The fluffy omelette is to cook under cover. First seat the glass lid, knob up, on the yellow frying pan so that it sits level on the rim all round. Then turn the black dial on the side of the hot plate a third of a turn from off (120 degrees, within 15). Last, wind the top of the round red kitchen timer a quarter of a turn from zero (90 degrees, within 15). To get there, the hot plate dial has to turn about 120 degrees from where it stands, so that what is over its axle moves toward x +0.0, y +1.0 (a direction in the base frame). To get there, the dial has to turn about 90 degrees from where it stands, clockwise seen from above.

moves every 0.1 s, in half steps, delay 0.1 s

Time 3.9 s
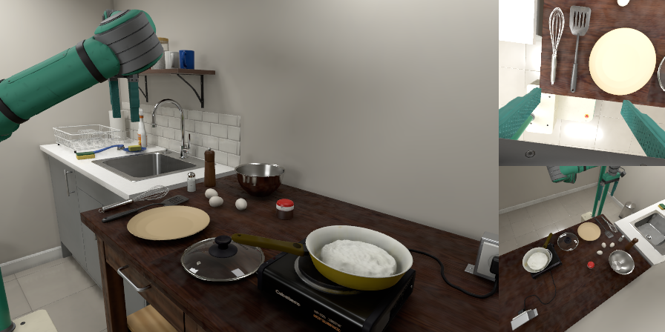C514 R400529503500600501570501428128e439481417

hold
R505502494500496500500
R515508489499488498500
R530516476501474496500
R546526465501460491492
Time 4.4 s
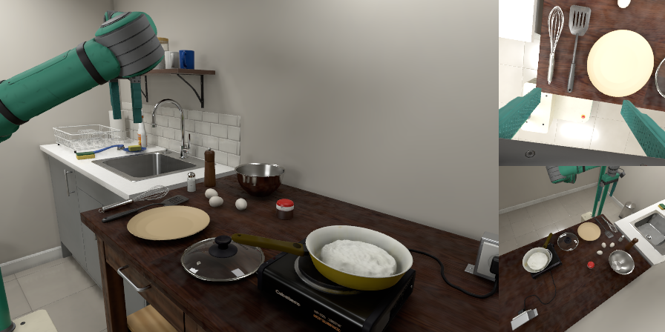C514 R403531501502600501577499436128e440483414

R561536452501446489500
R571542445498436488492
R578544440496434487500e516544424
R578546440496432487492e504516411
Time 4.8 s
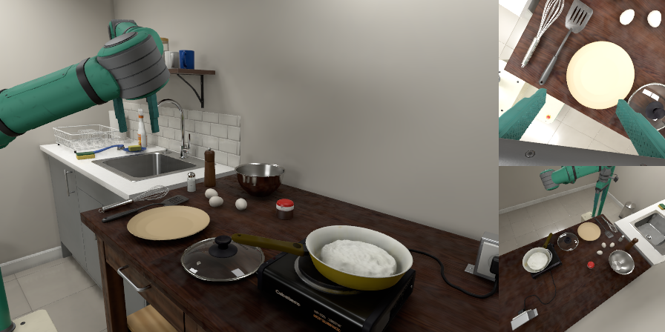C514 R418540489509600503597492476112e445494400

R578546440493432485500e501524410
R578546440493432485492e496522411
R576546441491432486500e491520411
R575544439489432485492
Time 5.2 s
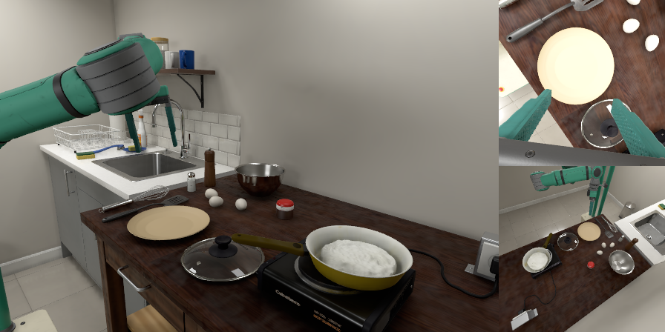C514 R435550476518598505594481528096e444499380

R576548441488434483500
R576548441488434483492
R576548441485434484500
R576548441482434483500
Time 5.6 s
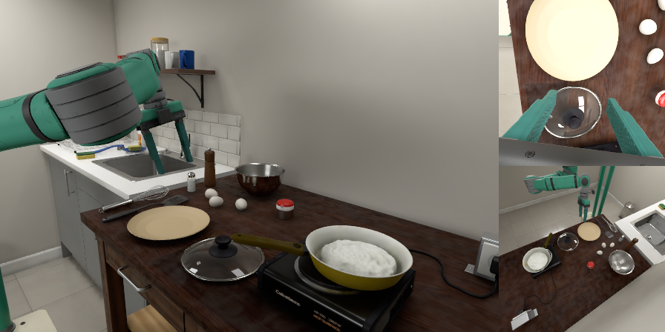C514 R452561463527596507566476572080e442510363

R575550443482434483500
R575550443482434483500
R573554444480436481500
R571556445479436479500
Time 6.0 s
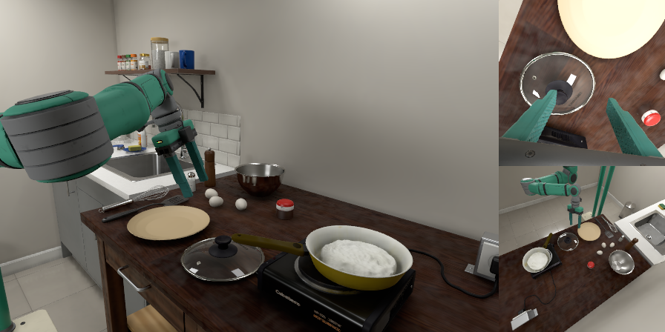C514 R468572450535593509520483596080e436519348

R564554451480442481500e469532447
R555552456480450483500e474528458
R541542469484460488500e480518470
R525528480489474491500
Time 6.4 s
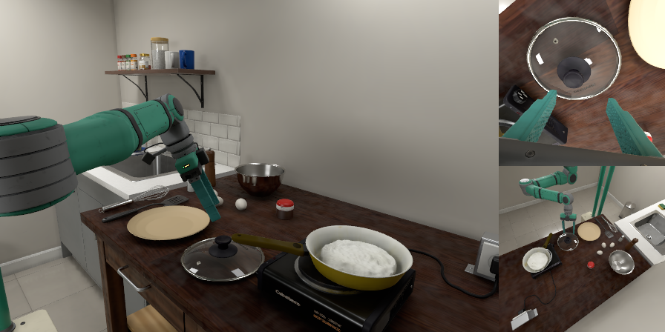C514 R480583441542590511480497598080e430524338

R512516492494486494500
R503506497
hold
R500500500
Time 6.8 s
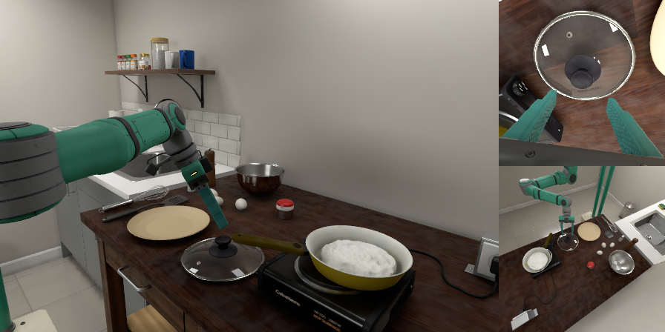C514 R482585440543589512474500597080e429525337

hold
R502506499
R504514499500500500492
R506526500
R509540501501500502492
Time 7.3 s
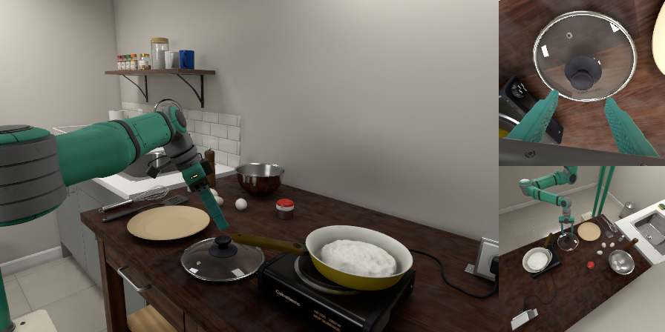C514 R483589440543589511474500597072e430527337

R511550501
R510554499500500500496
R508546500
R504536501e501528502
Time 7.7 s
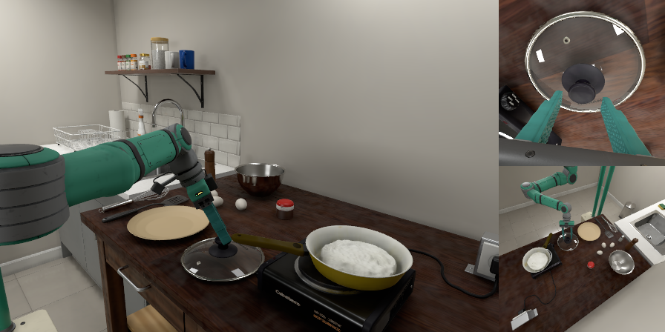C514 R485600440543590512474500597062e430533338

R502526499e500524500
R502514499
R500506500
hold
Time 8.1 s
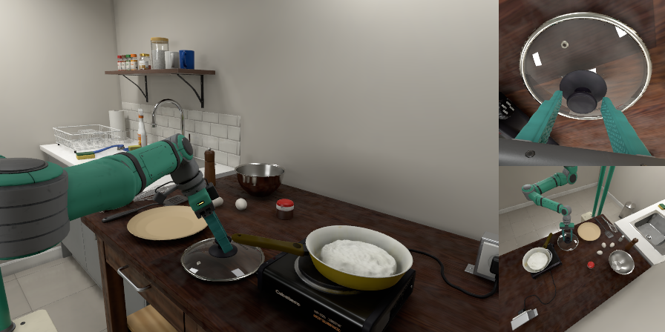C514 R485603440543590512474500597062e430536338

hold
R500500500500500500460
R500500500500500500460
R500500500500500500460
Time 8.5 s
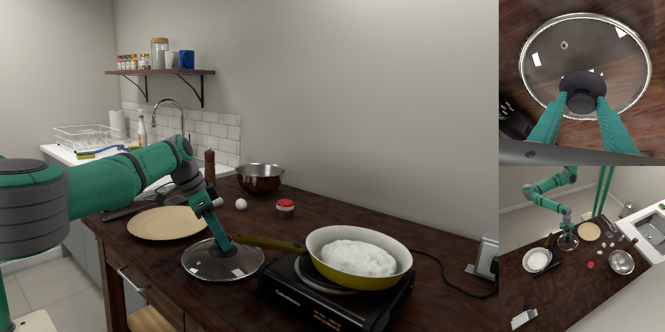C514 R485604440543590512474500597044e430536338

R500500500500500500490
R500500500500500500490
R500500500500500500490
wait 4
R501492502
R501480504
R504460511
R506440521
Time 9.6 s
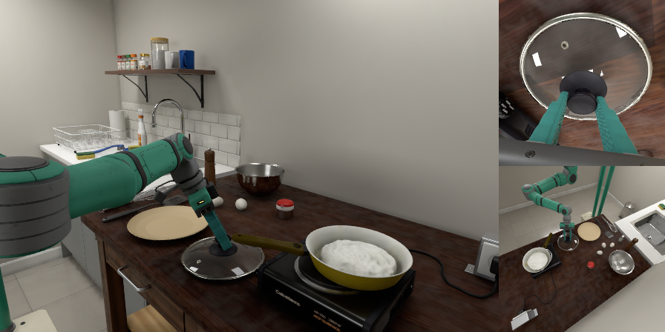C514 R485601441543590511474500597044e431534339

R515418527
R523404528e520448530
R533400519
R544402505
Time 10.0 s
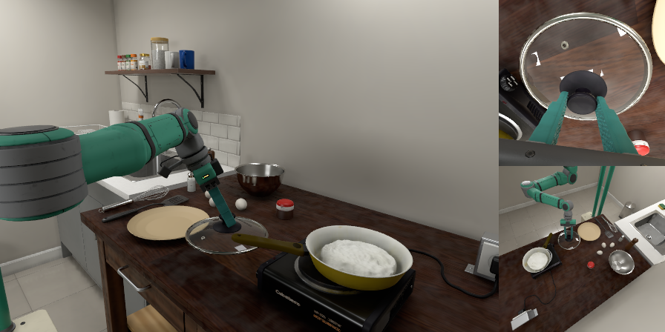C514 R489583446542590511474500597044e435522345

R554408485499502498500
R561418468499506498500
R572430455502508499500
R577444445502510499500e494484494
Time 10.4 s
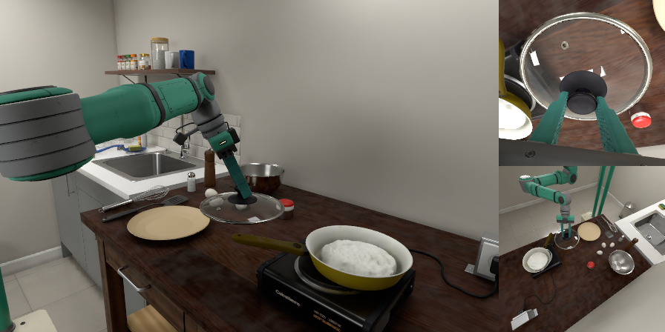C514 R501565442542590510477500597044e434513346

R581458437499512498500e496492495
R584472434499512498500
R588484433499512498500
R589494430499512498500
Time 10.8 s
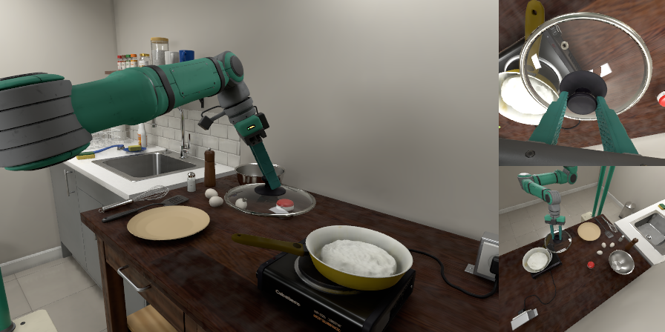C514 R520557428543590507485499599044e434511346

R590500432499512498500
R591508434499512498500
R590516439499512496500
R591518441499512496500
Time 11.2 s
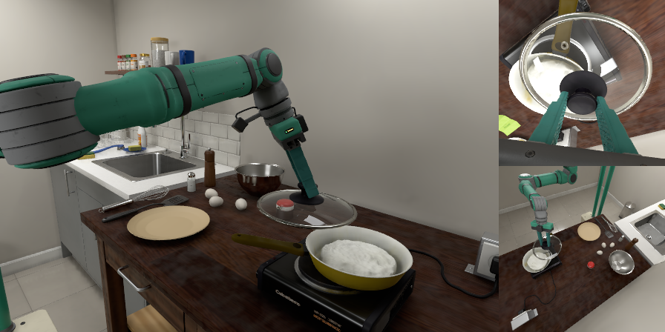C514 R539558414543590503493499600044e437513350

R582518447499510498500e523520539
R571518459499508498500
R550514472
R532506482
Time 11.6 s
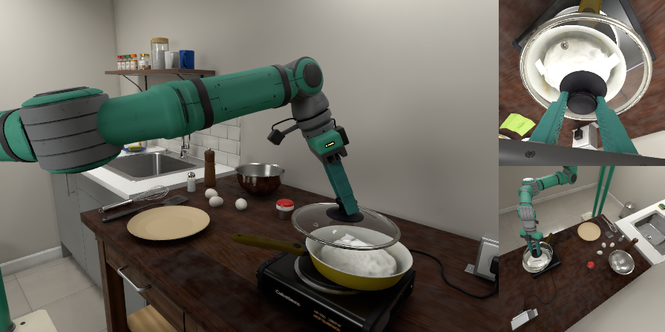C514 R556563403544590501500499600044e441516358

R514502491
R504500499
hold
hold
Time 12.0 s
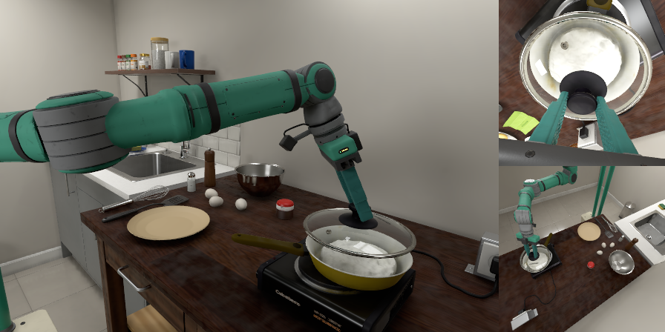C514 R559564401544590500500500600044e442516359

R500502500
R502510499
R504518499
R504524499
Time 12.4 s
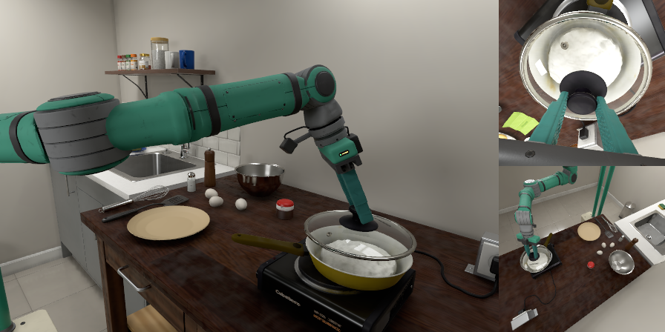C514 R560566401544590500500500600044e442518360

R501526497
R501524497
R501516497
R500512500
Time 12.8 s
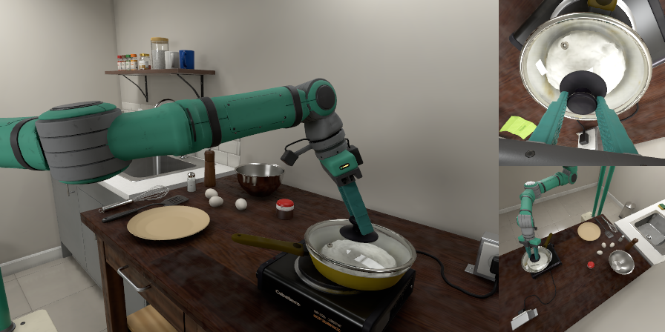C514 R560572401545590500500500600044e442521359

R498508501
hold
R500502500
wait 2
R500502500500500500524
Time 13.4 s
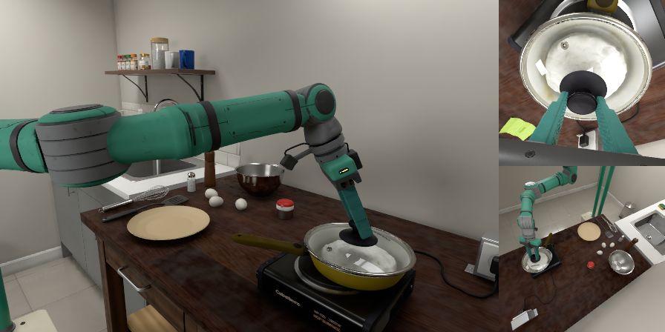C514 R560573401545589500500500600044e442521359

hold
hold
hold
R498496501
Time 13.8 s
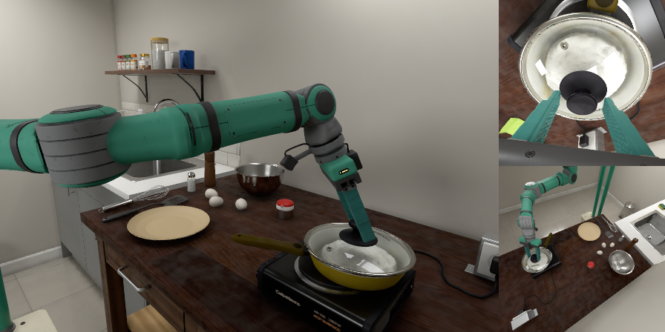C514 R560573401545589500500500600068e442521359

R495488504
R486476509500504500500
R474464517501508497500
R458456528502514493500
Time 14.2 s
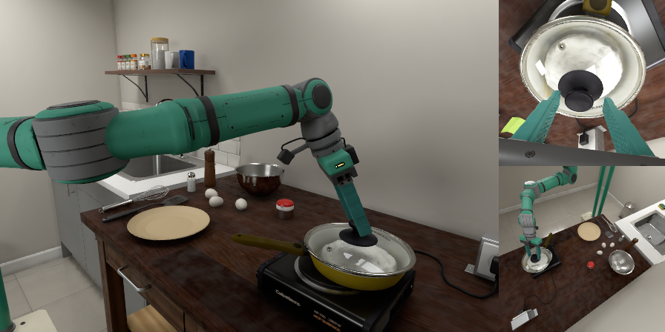C514 R557568403545589499503500600068e441518357

R442456541503520489500
R430464551505524488500e482482470
R425476555506528486500e487490479
R423494557506528486496
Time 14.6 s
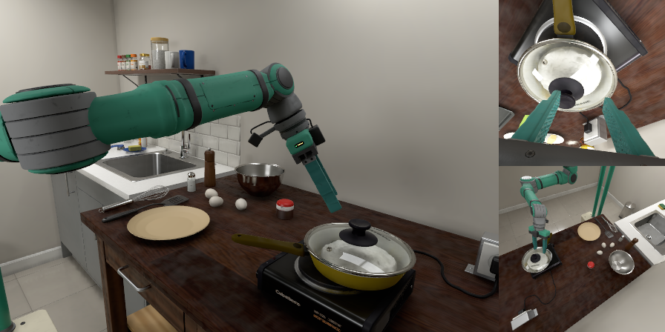C514 R542560413554584493521495598068e437514350

R422508560508528485500
R421520556508528485491
R422530553508526485500e507520508
R427544548509524482496
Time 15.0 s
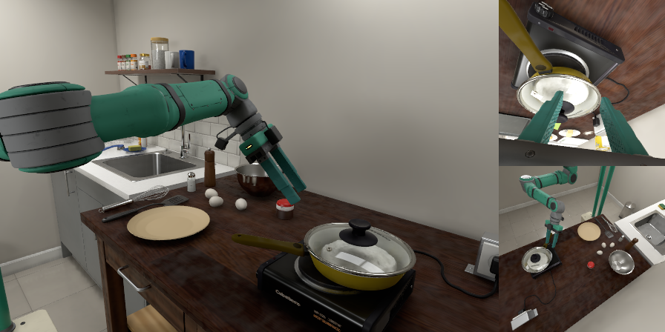C514 R525564426562577485539486591059e437515350

R431558540509526482500
R437564532509526482495
R443574520509524482500
R448580501511524480495e507546510
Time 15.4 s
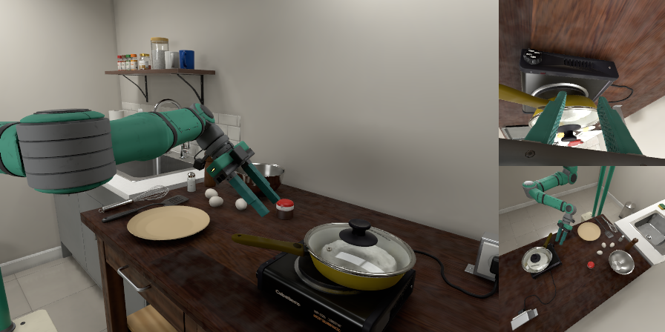C514 R511578432569569479553473581050e440525353

R457584488511524480500e504514507
R464582471511522480500e502480506
R471574453511520482500e497480497
R477560444510518484500e495482489
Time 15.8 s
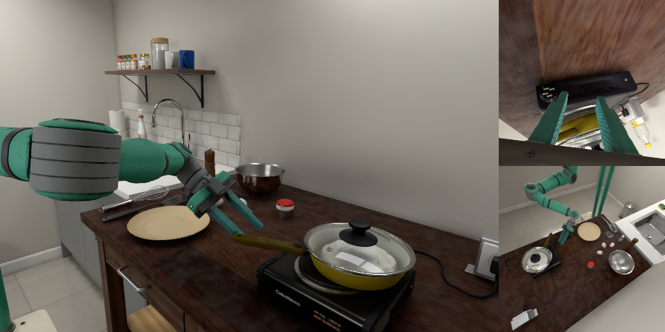C514 R503595427575560472559458568045e440525354

R484546448509514489500e491494484
R490528459506508492500
R494516473
R498506486500502500500
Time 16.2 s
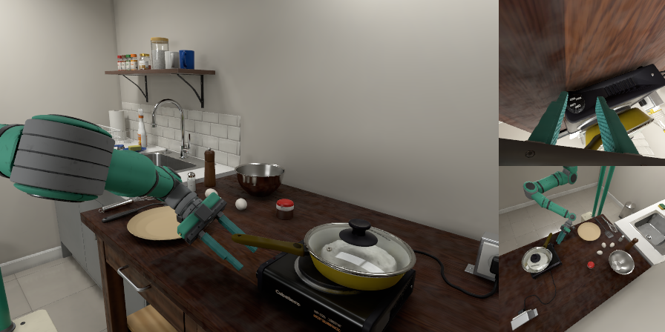C514 R500603418577556470560450562045e438525350

R498502494500502500500
hold
R500500500
hold
R502500499
R507502496
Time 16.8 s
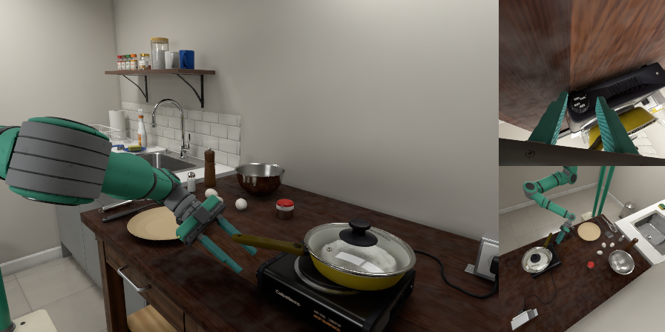C514 R500603417577556469561450562045e438525350

R512506492
R519510488
R523510487
R524510484
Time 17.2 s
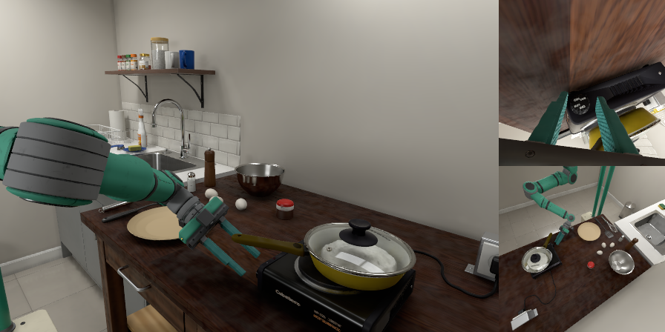C514 R503604415577556469561450562045e437526349

R522510485
R519508488
R514506491
R508504493
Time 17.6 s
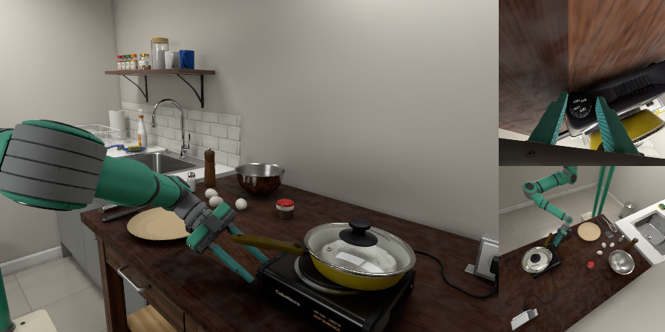C514 R508606412577556469561450562045e436526348

R503502497
R501500497
hold
R500498500500500500460
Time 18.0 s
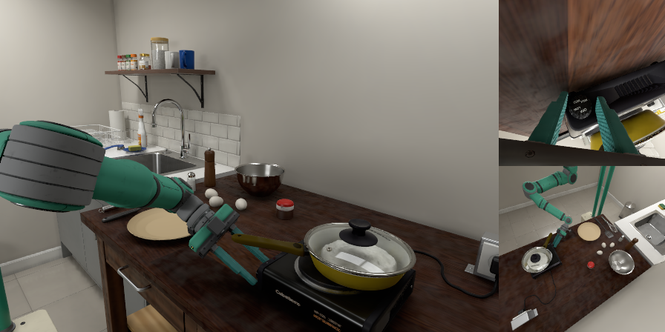C514 R509607411577556469561450562045e436526347

R500500500500500500460
R500500500500500500460
R501500502500498500490
R501500502500498500490
R501500502500500500490
hold
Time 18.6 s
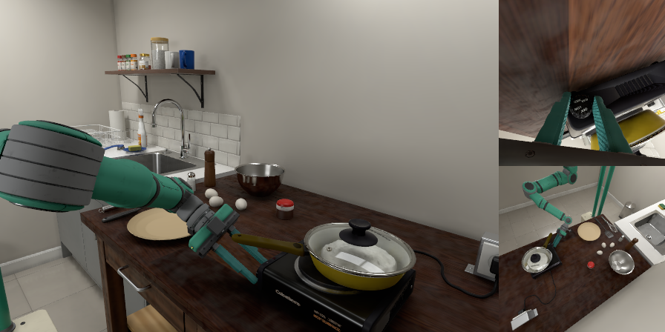C514 R509607411577556469561451562036e436526347

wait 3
R500500500497500503500
R500500500492500509500
R500500500486500515500
R500500500479500521500
R500500500473500527500
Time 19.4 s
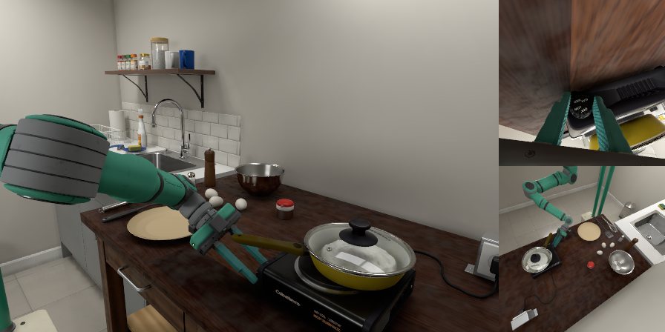C514 R509607411572560464565461566036e439523352

R498500501470500530500
R498500501468500531500
R498500501468500531500
R498500501468500531500
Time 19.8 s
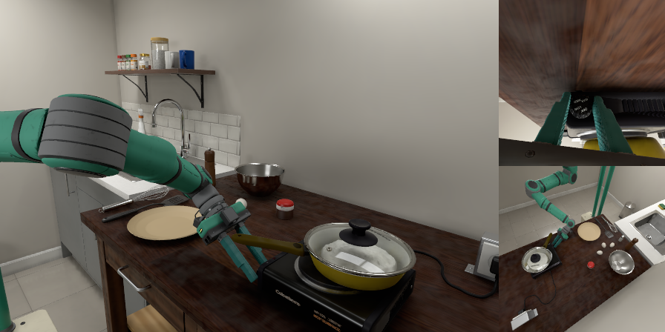C514 R508607411557565450570494571036e444517365

R498498501468500531500
R498498501468500531500
R498498501468500531500
R498498501471500528500
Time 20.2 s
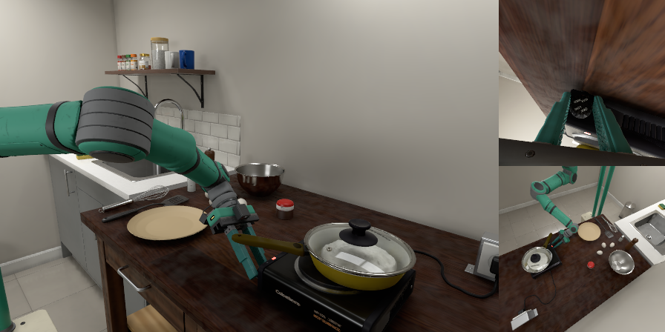C514 R508607410542562434567528569036e448517379

R498498501475500522500
R501498502482500516500
R501498502488500510510
R501498502495500504509
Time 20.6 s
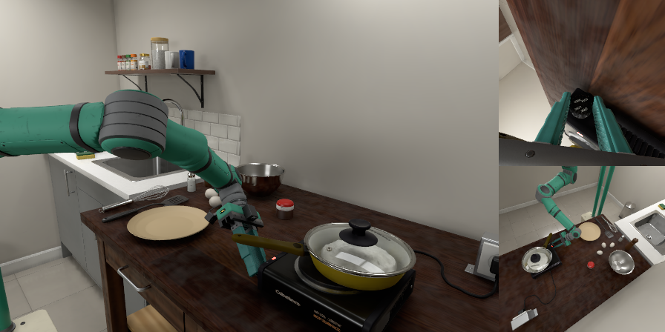C514 R507607410532557424561549562037e450518388

hold
hold
hold
R500500500503500497500
R500500500508500491500
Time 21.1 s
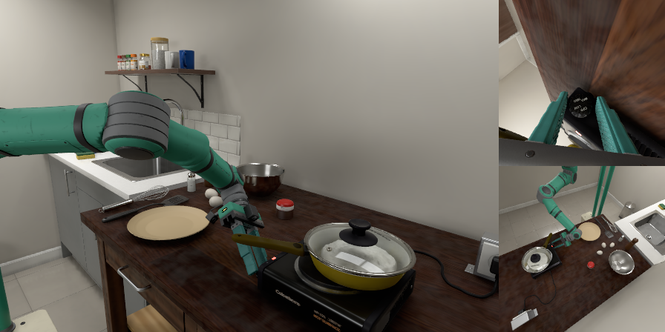C514 R508607410532556424561550562045e450518388

R502500499514500485500
R502502499521500479500e491496450
R500502500527500473500
R501500502532500469500
